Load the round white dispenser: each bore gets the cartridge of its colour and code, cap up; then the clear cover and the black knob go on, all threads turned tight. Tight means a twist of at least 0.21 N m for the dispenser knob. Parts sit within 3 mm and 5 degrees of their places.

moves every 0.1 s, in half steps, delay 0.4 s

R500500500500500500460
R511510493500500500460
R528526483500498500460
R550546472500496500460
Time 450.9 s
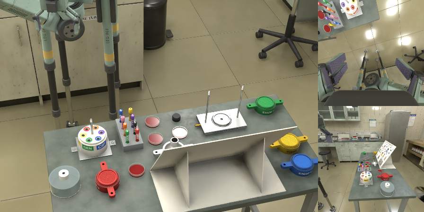C542 R418744614499600500400499504120e349727652

R565560461500496498460e526512437
R576570454500494498460e532522419
R580574451500494498460e540536402
R580574453500494500460e545538407
R582574455498494500460e549530421
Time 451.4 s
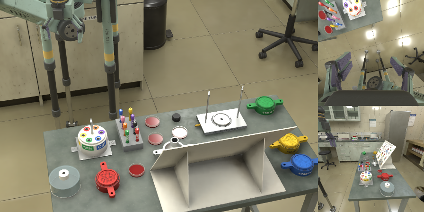C542 R425750610499600500400499502096e351727648

R580572455498496498460e552526432
R580572453498496498500e555544422
R580574451498494498500e561548423
R582576453498494500500
R578570455498496500500
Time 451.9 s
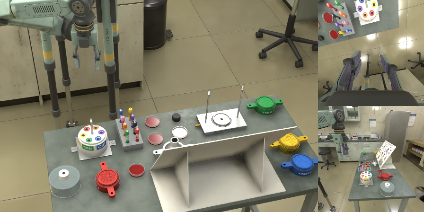C542 R445769598499600500400499497050e362734626

R576568456498496498500
R561562463500496498500
R537550478
R517530490498498498500
R504514496
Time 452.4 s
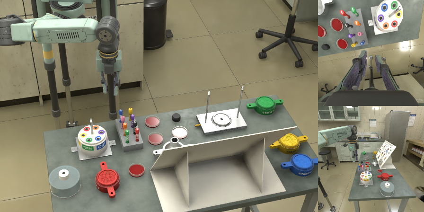C542 R465788586499600500400499493023e378743609

hold
hold
R500500500
R500508500
R498518498
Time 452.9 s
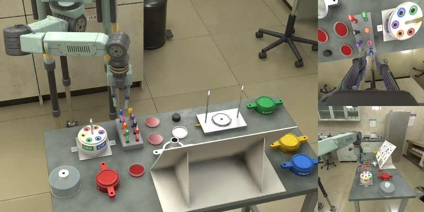C542 R472797582500600500400500491023e386748603

R498528498
R498534498
R498536500
R498534500500500500486
R500522500
hold
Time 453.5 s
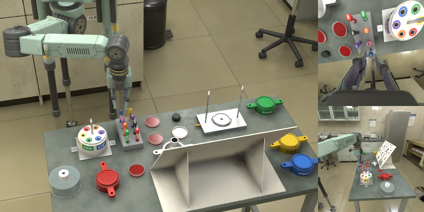C542 R472800582500600500400500491023e385749603

hold
R500500500
hold
R500500500500500500497
hold
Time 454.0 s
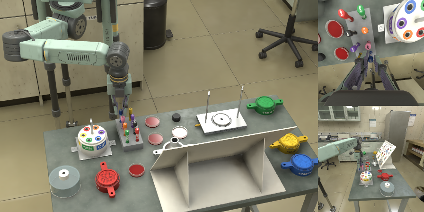C542 R472807582500600500400500491012e384753602

hold
R500478500
R500454500
R498426498
R495412493500502500500
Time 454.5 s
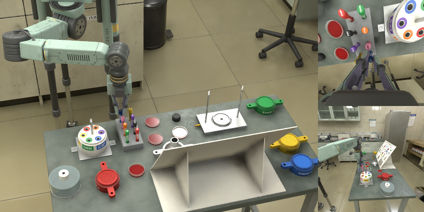C542 R472807582500600500400500491011e384753602

R488412480
R480426465500502500500
R468456444
R458478427500504500500
R451504416
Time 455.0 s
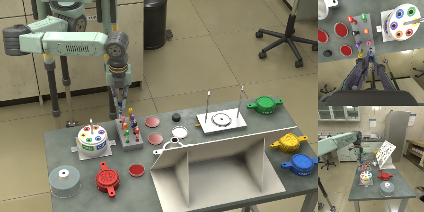C542 R471794581500600500400500491011e385747604

R450516414500504502500
R453522420
R460524431
R471524452
R487522474498502500500
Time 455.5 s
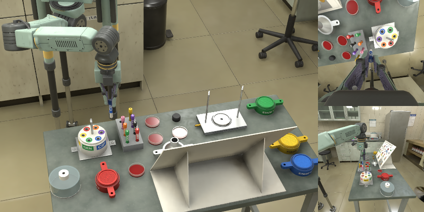C542 R463783566501600500400501494011e384745605

R495514491
R498506498
hold
hold
R502506500
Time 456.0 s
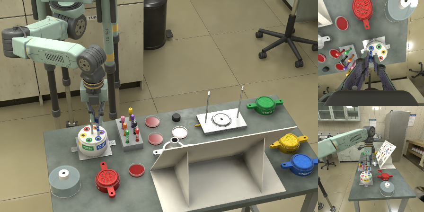C542 R454789551500600501400500495011e384750603

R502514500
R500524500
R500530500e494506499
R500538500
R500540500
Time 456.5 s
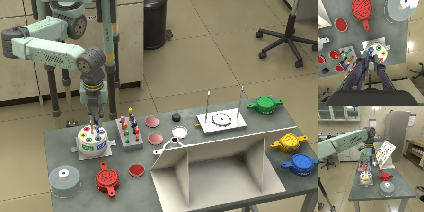C542 R454790551500600500400500496011e383750603

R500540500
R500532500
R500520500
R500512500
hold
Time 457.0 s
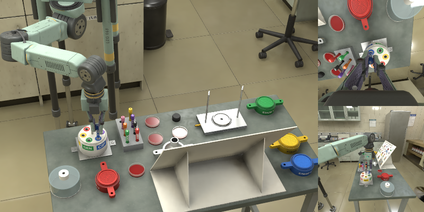C542 R454799551500600500400500496011e382753603

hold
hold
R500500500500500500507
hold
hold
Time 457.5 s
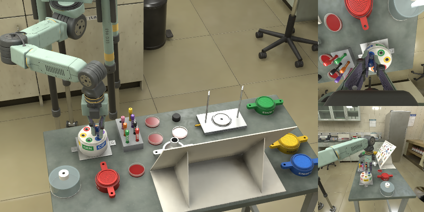C542 R454803551500600500400500496010e381756602

hold
R500496500
R500478500
R502460500500500500506
R509446505
R519448512
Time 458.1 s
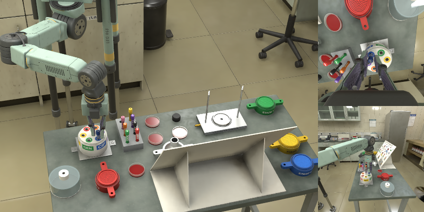C542 R454803551500600500400500496017e381756602

R536468522
R553492532
R568512540
R576524543
R568526540
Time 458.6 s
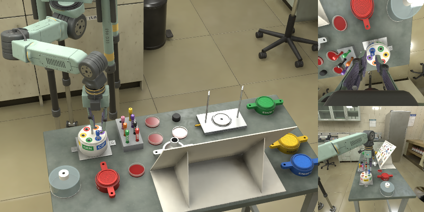C542 R456793552500600500400500496023e383751603

R553524532
R534524522
R517522510
R506514503
hold
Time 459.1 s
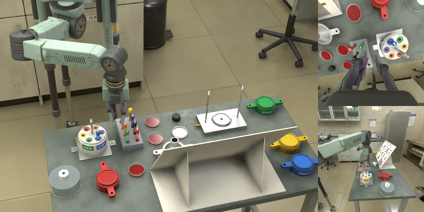C542 R472796562500600500400500496023e392751600

hold
hold
hold
R498514500
R498528500
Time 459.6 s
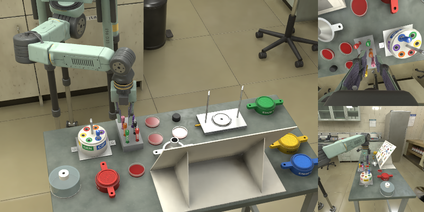C542 R476800565500600500400500496023e394752599

R498534498
R500530498500500500486
R500518500
R500508500
R500502500
hold
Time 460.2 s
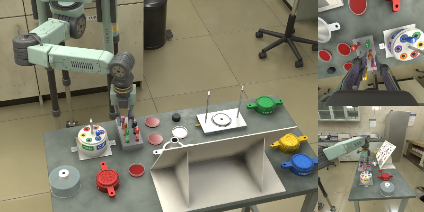C542 R476804565500600500400500496023e393754598

hold
hold
hold
R500478500
R500450500500502500500
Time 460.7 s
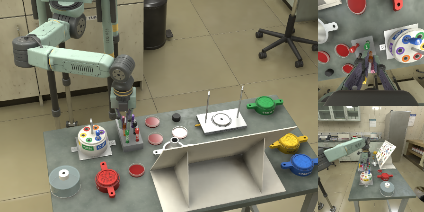C542 R476807564500600500400500496011e393755598

R498420500500512500500
R492404501500522500500
R476408501500528500500
R458428499500530500500
R436458499500532500500
R417488500500532500500
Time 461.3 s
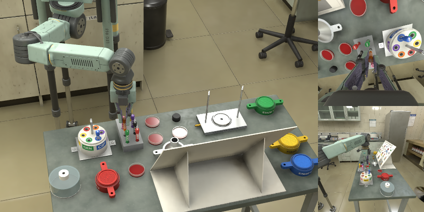C542 R476798564500600500400500499011e394751599

R409514501502532500500
R413526500502532500500e428504532
R440532499500524502500e449504524
R468530500500512502500e470508513
R488522501e490506503
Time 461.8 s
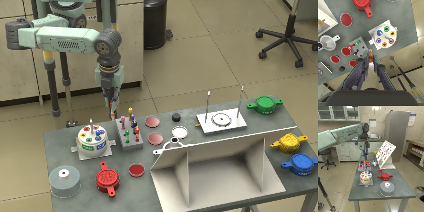C542 R463783565500600499403500525011e385743605

R496510500502502500500
R500500500
hold
hold
R500506500
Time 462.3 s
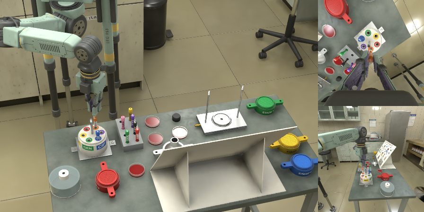C542 R450789565500600500409500541011e374745610

R500512500
R500522500
R500528500
R500536500
R500542500
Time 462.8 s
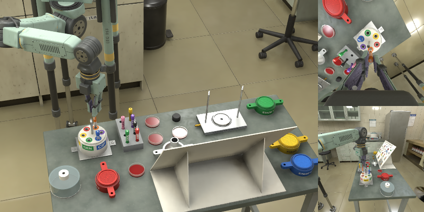C542 R450790565500600500409500542011e374745610

R502540500
R502532500
R500520500
R500512500
hold
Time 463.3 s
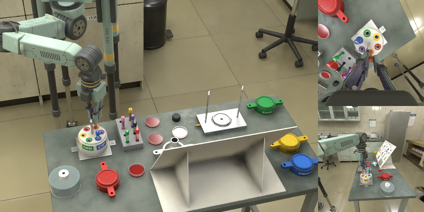C542 R450799565500600500409500542011e373748609

hold
hold
R500500500500500500506
hold
hold
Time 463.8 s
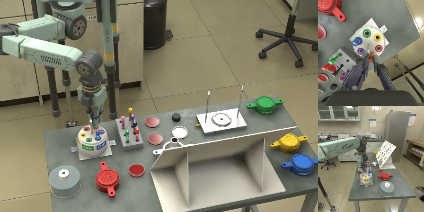C542 R450803565500600500409500542011e372751608

hold
R500486500
R500464500
R508448497498508500506
R521444494500520500500
R540454489500528500500
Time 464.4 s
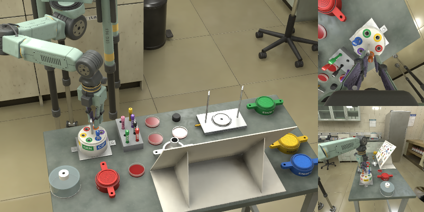C542 R450803565500600500409500542018e372751608

R561476481500532500500
R575502479500536502500
R579522477500538500500
R579528477500538500500
R575530477500536500500
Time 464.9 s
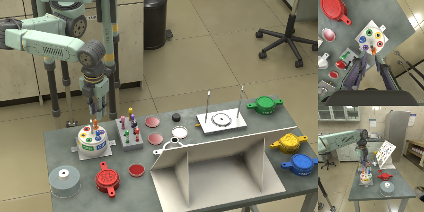C542 R454791564500600500415500552024e377745608

R561530481498528500500
R536532488498518500500
R515524496
R504512498
hold
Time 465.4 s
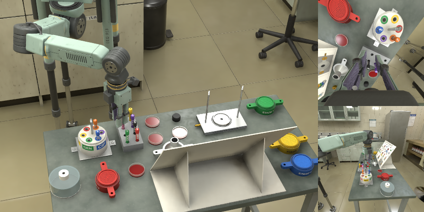C542 R474795558499600501436499577024e396745601

hold
R500512500
R500526498
R500532498
R500530500500500498486
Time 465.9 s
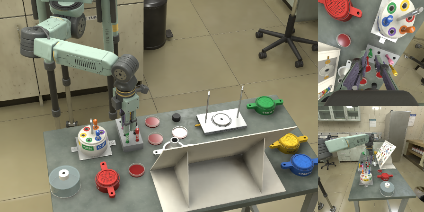C542 R479800556499600500442500582024e400747600

R500518500
R500508500
hold
hold
R500478500
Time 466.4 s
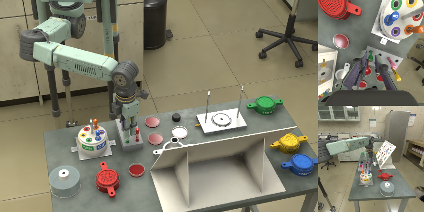C542 R478806556500600500442500582020e399749599

R500450500500502500497
R496418500500506500500
R490404499500512500500e509474509
R471400493500516500500e499476510
R451414490502516500500
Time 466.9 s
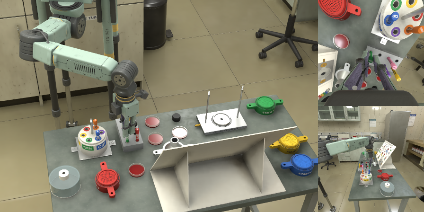C542 R479804556500600500442500582012e399749599

R423434485500518502500
R406458481500518502500
R398484478500518500500
R404506481502516500500
R425530487502516500500
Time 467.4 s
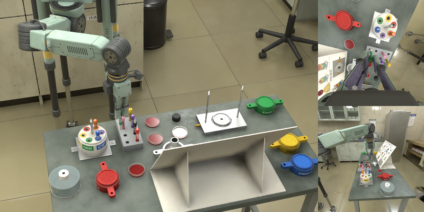C542 R471781555500600500452500588012e399742602

R447552490500514502500
R471556493500510502500
R488548497500506500500
R498526500
hold
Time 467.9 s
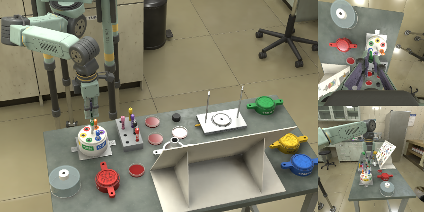C542 R448781550500600500466500594012e383741607

hold
hold
R502506500
R502514500
R500522500
R500528500
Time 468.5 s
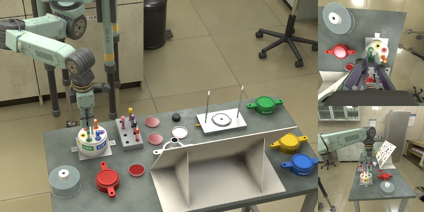C542 R446789549500600500469500595012e379745607

R500536500
R500542500
R498540500
R498532500
R500520500
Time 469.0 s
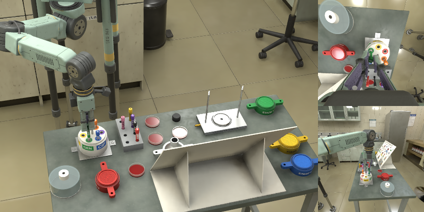C542 R446794549500600500469500595012e378747607

R502512500
hold
hold
hold
R500500500500500500505
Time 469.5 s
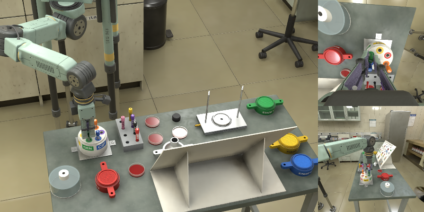C542 R446802549500600500469500595012e376750606

hold
hold
hold
R500486500500500500506
R500462500
R500432500
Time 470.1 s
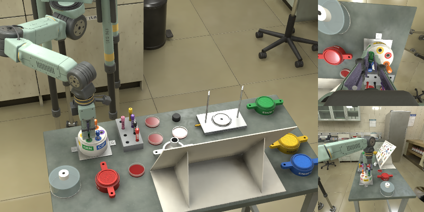C542 R446803549500600500469500595016e376751606

R500408500500502500500
R507400505
R520410514
R539442529500502500500
R558478541
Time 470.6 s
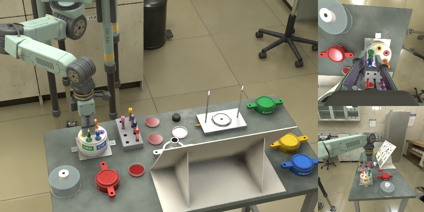C542 R446796549500600500469500595023e377748607

R572510553e523502489
R582536558500502502500e527522477
R582552558e529526475
R584558560502502500500
R578558557
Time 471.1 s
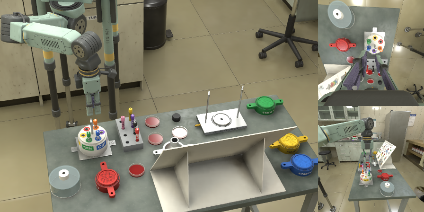C542 R453777555500600500471500596023e384739608

R574558555500502498500
R559556543500502498500
R535550528
R515534512
R504516502
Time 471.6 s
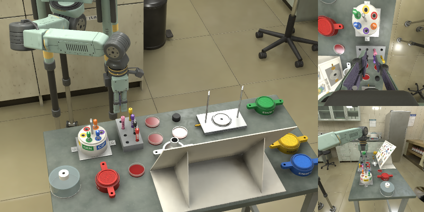C542 R474789570499600500473500596023e392744603

hold
R500500500
hold
R500508500
R502520498
